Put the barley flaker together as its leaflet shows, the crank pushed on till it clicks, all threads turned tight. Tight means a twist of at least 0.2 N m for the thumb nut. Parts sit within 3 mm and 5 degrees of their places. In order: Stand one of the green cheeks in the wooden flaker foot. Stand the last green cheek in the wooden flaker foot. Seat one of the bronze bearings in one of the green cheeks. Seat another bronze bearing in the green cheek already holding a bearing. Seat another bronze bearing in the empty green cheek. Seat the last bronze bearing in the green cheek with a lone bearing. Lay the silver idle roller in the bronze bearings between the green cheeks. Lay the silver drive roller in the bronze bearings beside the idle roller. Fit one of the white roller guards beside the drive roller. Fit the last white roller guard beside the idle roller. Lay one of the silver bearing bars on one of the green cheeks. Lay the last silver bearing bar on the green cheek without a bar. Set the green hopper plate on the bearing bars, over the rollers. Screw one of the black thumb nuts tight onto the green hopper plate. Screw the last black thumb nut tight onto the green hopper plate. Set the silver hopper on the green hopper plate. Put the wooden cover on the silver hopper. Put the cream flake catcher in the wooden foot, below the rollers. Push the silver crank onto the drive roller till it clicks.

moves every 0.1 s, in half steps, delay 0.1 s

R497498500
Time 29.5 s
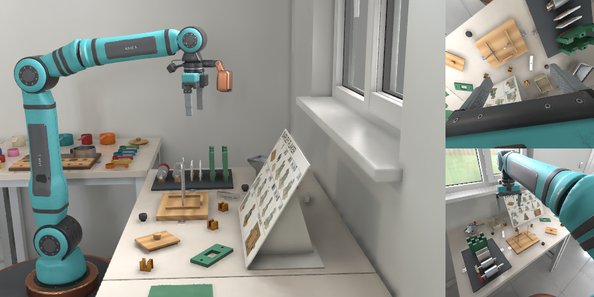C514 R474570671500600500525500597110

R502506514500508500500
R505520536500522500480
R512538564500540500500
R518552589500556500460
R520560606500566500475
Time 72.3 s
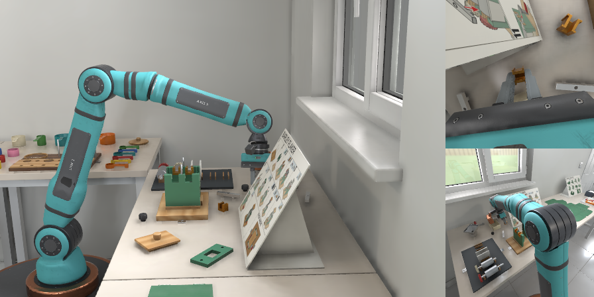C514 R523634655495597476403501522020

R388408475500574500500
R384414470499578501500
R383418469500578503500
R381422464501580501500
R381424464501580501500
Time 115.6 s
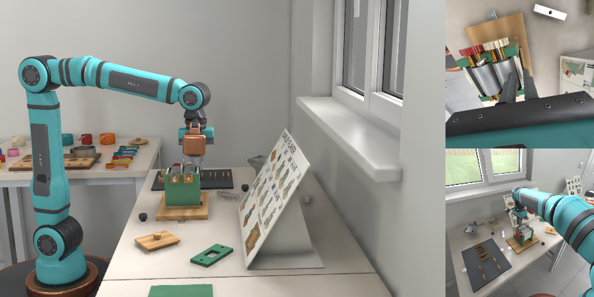C514 R476612651500600500600500502014

R523480514500474500506
R537494523500464500500
R544504528500458500506
R548514535500452500500
R549528542500446500509
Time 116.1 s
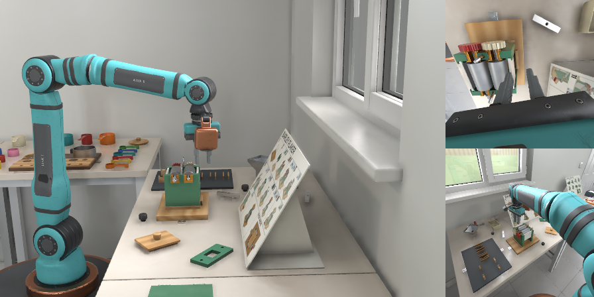C514 R481609654500600500598500520026

R553546552500438500500
R555560561501430499500
R555572566501424499500
R553576568501424499500
R544574560501430499500
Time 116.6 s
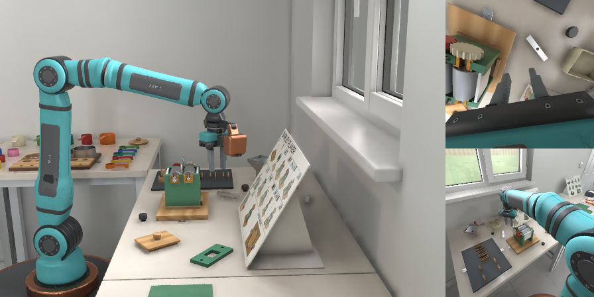C514 R493619665500600500578500562035

R536566548501440499503
R521560532501456499500
R513554518501470499500
R504538507
hold
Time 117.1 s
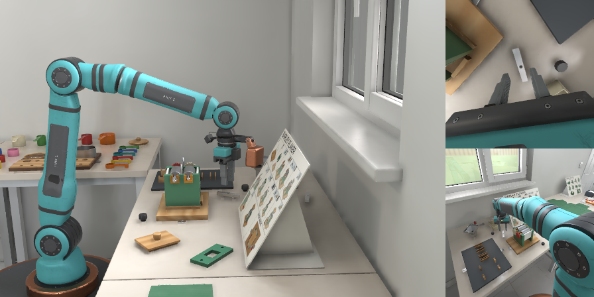C514 R500633675500600500547500588038

R499504501499498499500
hold
hold
hold
hold
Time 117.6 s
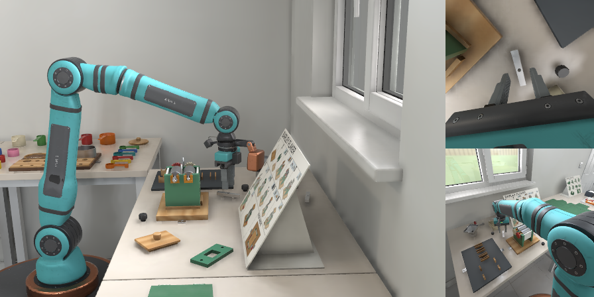C514 R501636675500600500544500590038

hold
R499514499
R497530497
R496540498
R497536500
R497522500
hold
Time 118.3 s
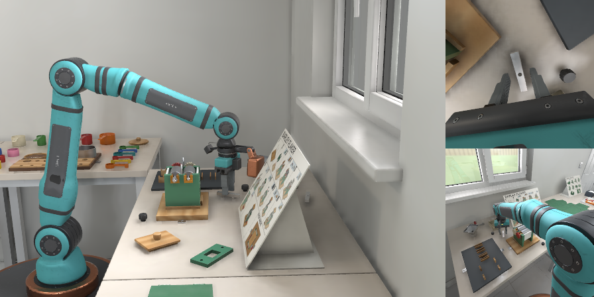C514 R500642675500600500544500590038

hold
hold
R499498501500500500462
hold
hold
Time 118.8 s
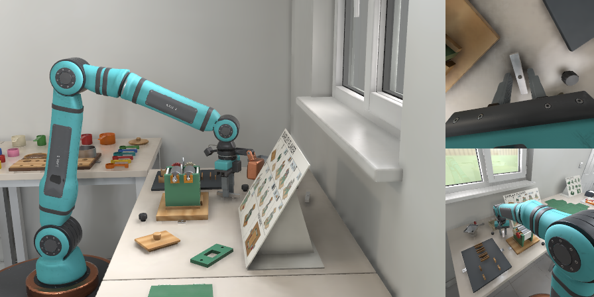C514 R500643675500600500544500590019

hold
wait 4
R496472498500498500500
R489444499501496499500
R472414499503490500500
R455396498503484500500
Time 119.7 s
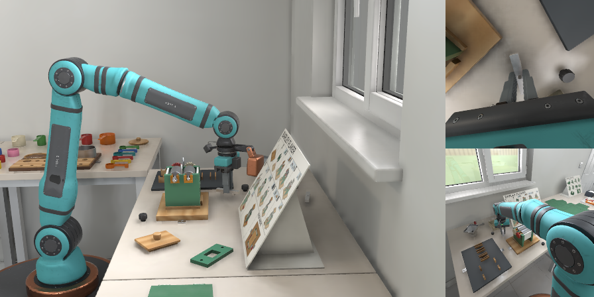C514 R500639675500600500543500590013

R435386497503478500500
R421378496503474500500
R410376490503470500500
R405380484503470500500
R401392468500468500500
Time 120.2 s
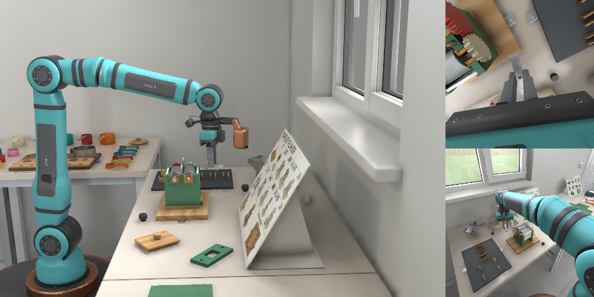C514 R485615674501600502526498596013

R400408458499468501500
R408432449496468501500
R420460448496472501500
R443492458496478501500
R466516471497484500500
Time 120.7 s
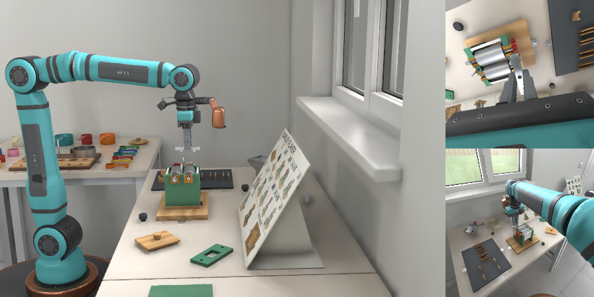C514 R466599665500600501504499600013

R485520487
hold
hold
hold
R497508500
R497518503
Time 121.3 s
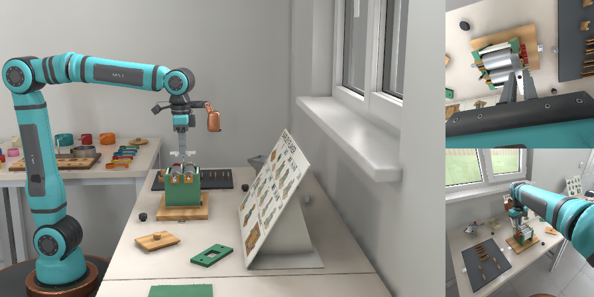C514 R464602662500600500499500600013

R497526503
R499528501
R497528500
R499526499
R497516500
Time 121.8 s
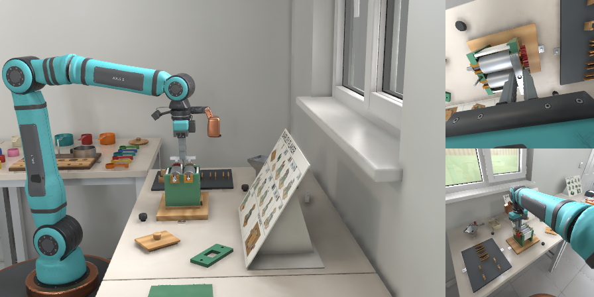C514 R464607663500600500499500600013

hold
R499500501
hold
hold
R499506501
R497512500
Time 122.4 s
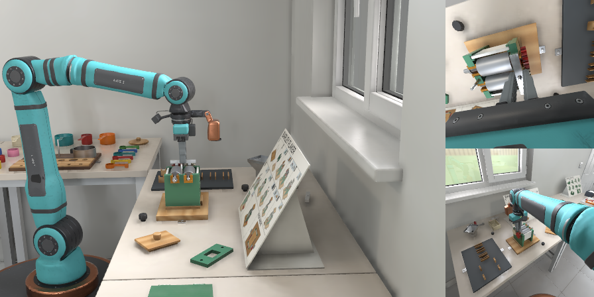C514 R463609663500600500499500600013

R497518500
R497516500
R499510501
hold
hold
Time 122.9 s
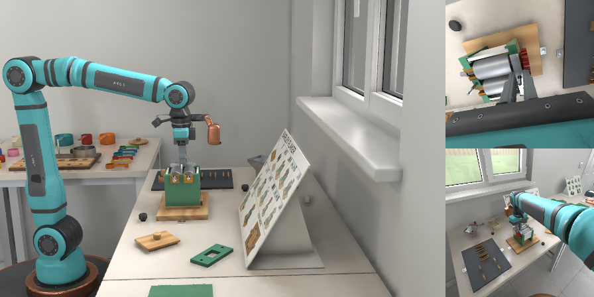C514 R463613663500600500499500600013

R499500501500500500512
hold
hold
R498500504
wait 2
R506476503501514501500
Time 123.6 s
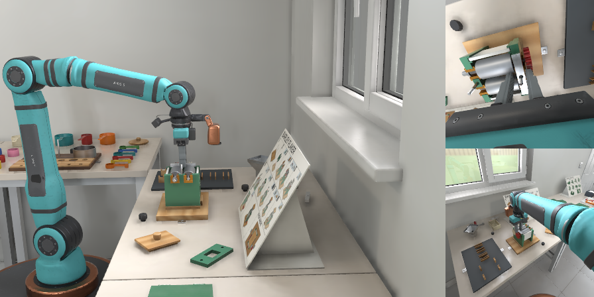C514 R463613662500600500499500600024

R514452501501528501503
R534434496503552503500
R550434487503570506503
R568442479503582506500
R578446476503586506504
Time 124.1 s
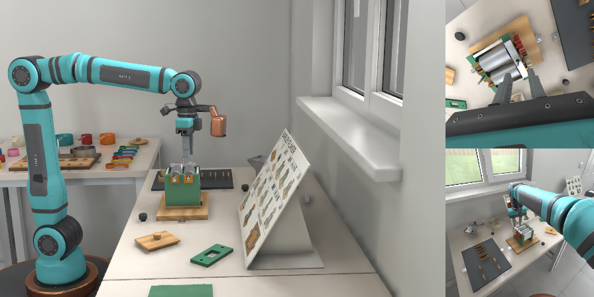C514 R469603661498600501529499596030

R583448473504588504500
R588448469504588504503
R591450466505588506500
R594452466504586504503
R597452467506586503500
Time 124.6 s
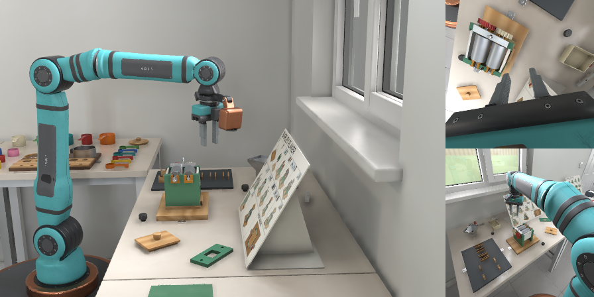C514 R488592655496600506581499559040

R597452467506586503503
R598452465507588502500
R598456465506588500503
R597458467507588499500
R597458467507586499500
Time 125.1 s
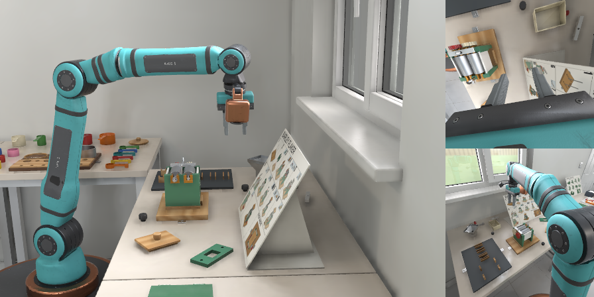C514 R509583647500599512600500499046

R597460467506586497500
R595464468506586497500
R592466468506588497500
R589468468506588495500
R589468468506588495500
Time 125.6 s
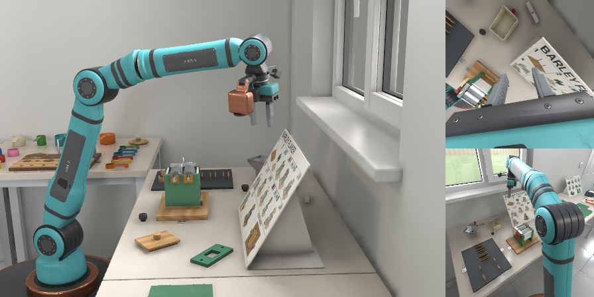C514 R529575640509599513580500439046

R588470469505586493500
R584472470503584494500
R575476473503576494500
R550484481502552496500
hold
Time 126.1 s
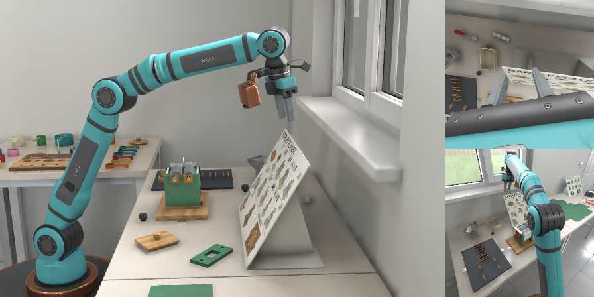C514 R547570634519598507531500405046

hold
hold
hold
hold
R496510520497474508500
R494522541496446517508
